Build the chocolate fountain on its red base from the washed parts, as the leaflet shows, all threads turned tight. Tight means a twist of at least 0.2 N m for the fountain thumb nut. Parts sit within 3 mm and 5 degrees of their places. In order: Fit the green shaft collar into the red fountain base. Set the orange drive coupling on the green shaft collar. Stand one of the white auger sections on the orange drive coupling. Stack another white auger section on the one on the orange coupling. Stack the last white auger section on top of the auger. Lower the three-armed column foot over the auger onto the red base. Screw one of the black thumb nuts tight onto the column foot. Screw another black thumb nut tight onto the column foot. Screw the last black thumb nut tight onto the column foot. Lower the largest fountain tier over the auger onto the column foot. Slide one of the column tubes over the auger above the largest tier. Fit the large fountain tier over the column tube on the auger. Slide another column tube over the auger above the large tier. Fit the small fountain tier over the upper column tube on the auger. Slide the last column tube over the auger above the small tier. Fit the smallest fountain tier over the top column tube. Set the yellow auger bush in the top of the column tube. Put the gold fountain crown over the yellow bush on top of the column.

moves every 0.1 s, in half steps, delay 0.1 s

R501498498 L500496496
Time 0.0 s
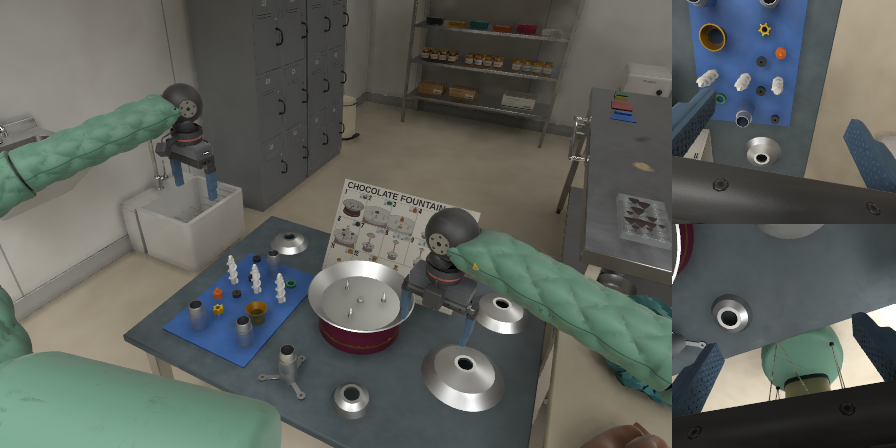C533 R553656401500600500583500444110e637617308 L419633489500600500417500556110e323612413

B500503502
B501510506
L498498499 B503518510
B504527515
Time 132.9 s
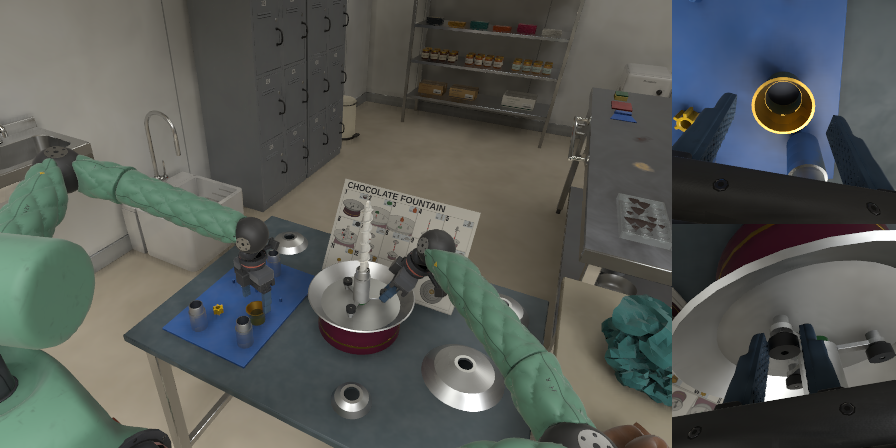C533 R541697469455587521459501409026e593657334 L454706469500600500572500430078e333623492

R485496515
R468496519
R464496517
R472496510
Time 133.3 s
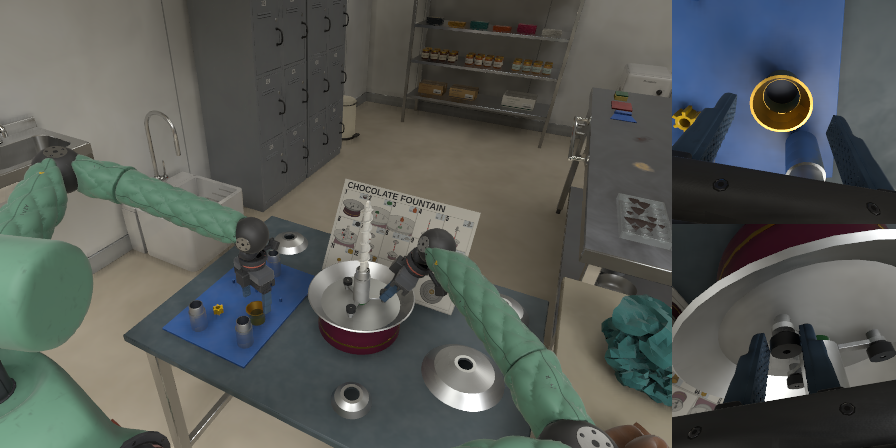C533 R538696470454587520460500409027e592656336 L454706469500600500571500430078e334623492

R490496498
R508496486
R525496478
R531496479
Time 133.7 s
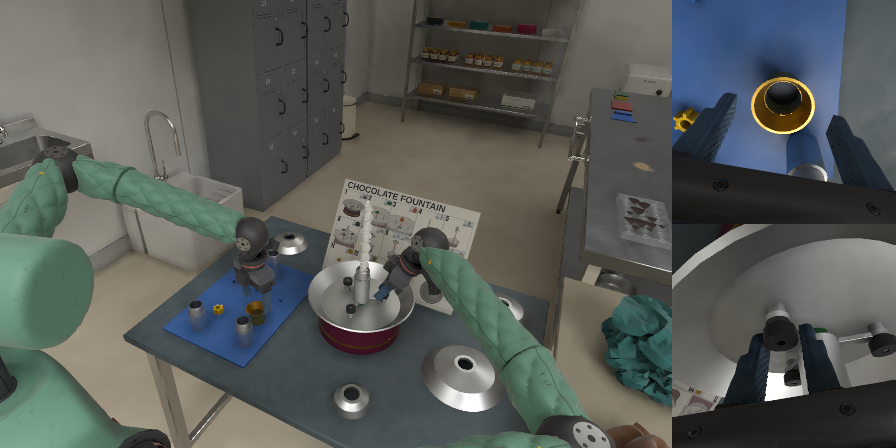C533 R537696470454587521459501409028e593656335 L454706469500600500572500430078e333623492

R524496491
R509496504
R487496514
R470496519
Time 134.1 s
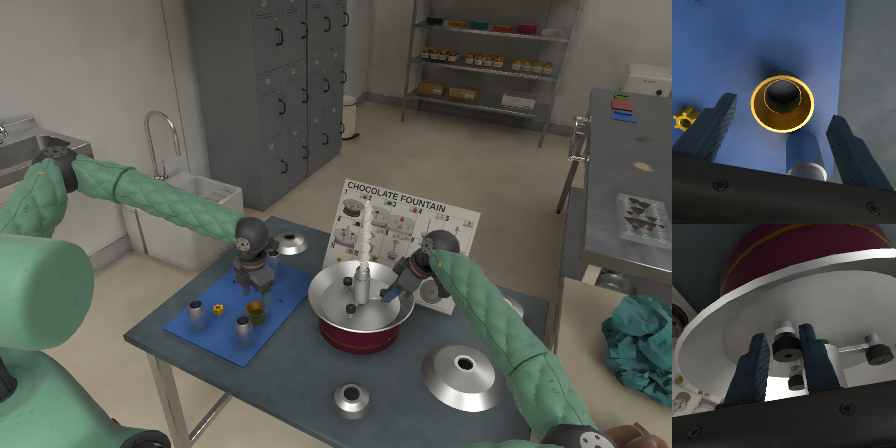C533 R541696469454587521459500409027e593656335 L454705469500600500572500430078e333623492

R464496517
R470496509
R488496497
R508496486
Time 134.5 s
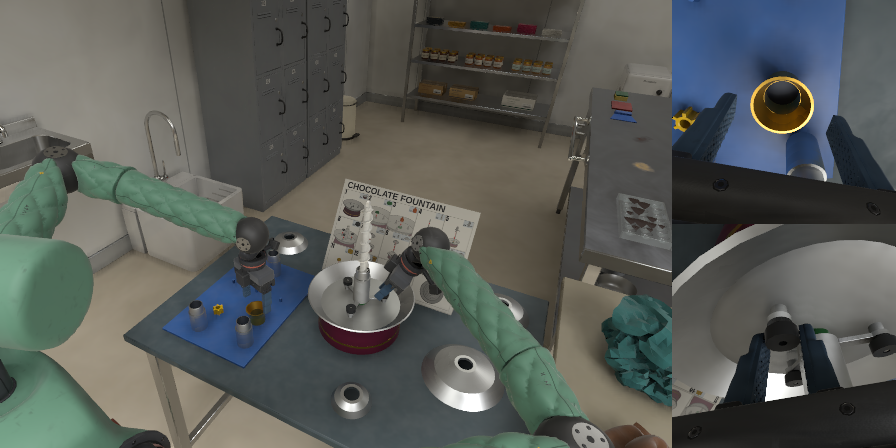C533 R535696471454587520459500409027e592657337 L454706469500600500572500430078e333623492

R525496478e503498488
R533496480
R525496489
R509496504
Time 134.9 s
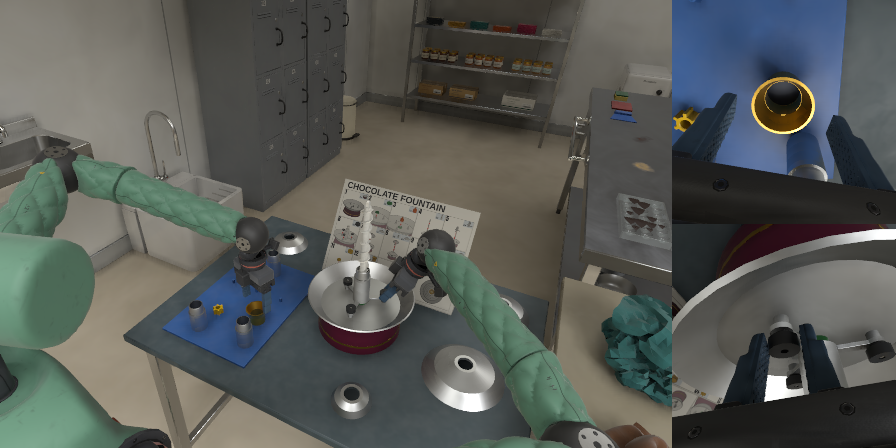C533 R541696469454586521459501409027e593656333 L454706469500600500572500430078e333623492

R486496516
R468496519
R462496516
R470496509
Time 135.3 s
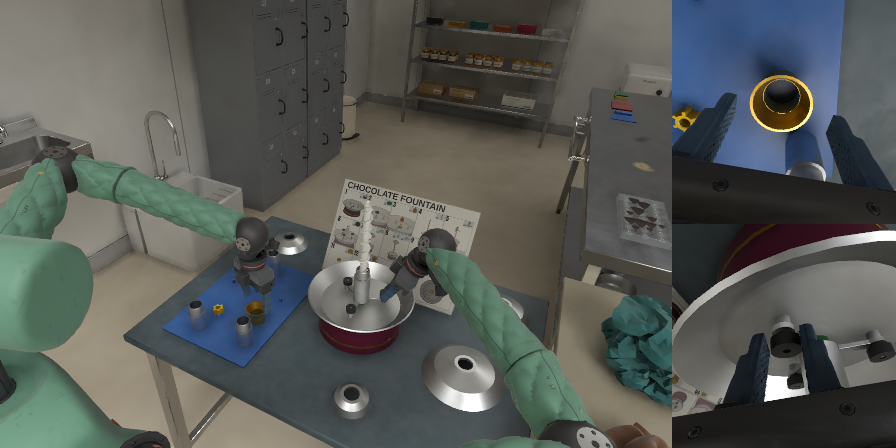C533 R538696470454587520459500409027e592656337 L455706469500600500571500430078e334623492

R490496498
R510496487
R527496479
R531496479
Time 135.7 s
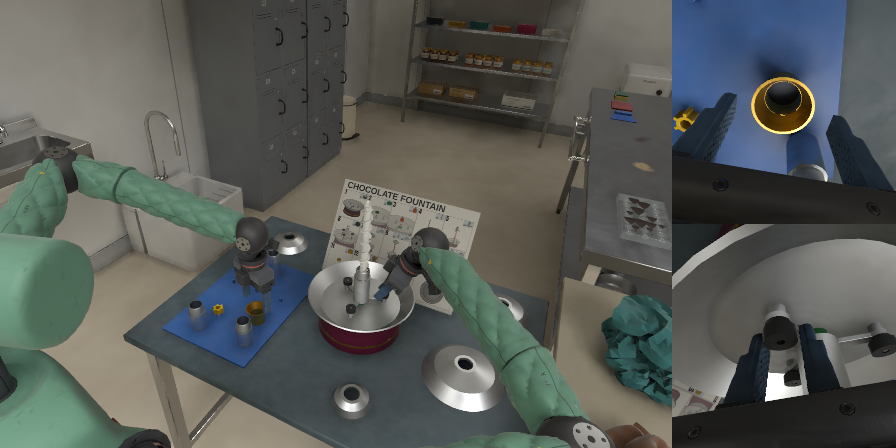C533 R537697470454587521459501409027e593656335 L454706469500600500572500430078e333623492

R524496491
R507496505
R485496515
R468496519e491502535
